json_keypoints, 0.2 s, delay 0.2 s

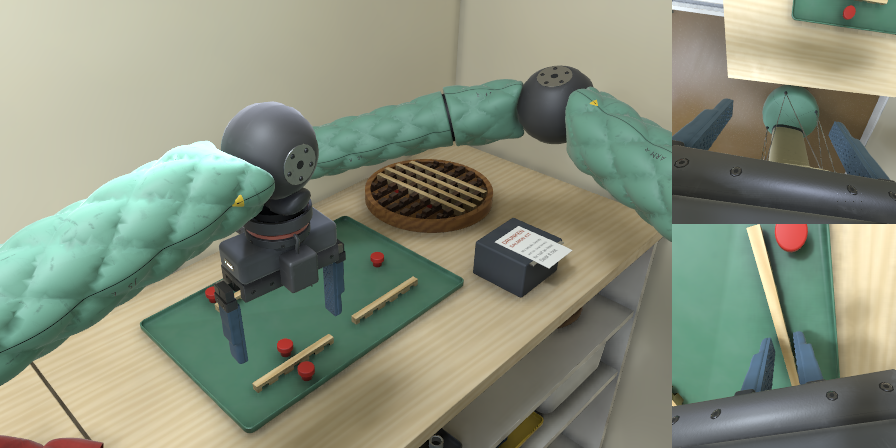R 925 -6 42, 0 0 -100, 99 11 0, 23. L 507 183 297, 0 0 -100, 0 -100 0, 110. Camera 32 442 769, 69 -48 -54, -59 -81 -4
{"right": {"points": [925.2, -6.0, 162.4, 903.9, -8.5, 42.4, 946.6, -3.9, 42.4]}, "left": {"points": [506.9, 182.6, 416.8, 506.8, 117.7, 296.8, 506.6, 247.7, 296.8]}}

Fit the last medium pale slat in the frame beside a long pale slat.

{"right": {"points": [924.1, -5.6, 146.0, 902.8, -8.1, 26.0, 945.5, -3.4, 26.1]}, "left": {"points": [506.9, 182.6, 416.8, 506.8, 117.8, 296.7, 506.6, 247.8, 296.9]}}
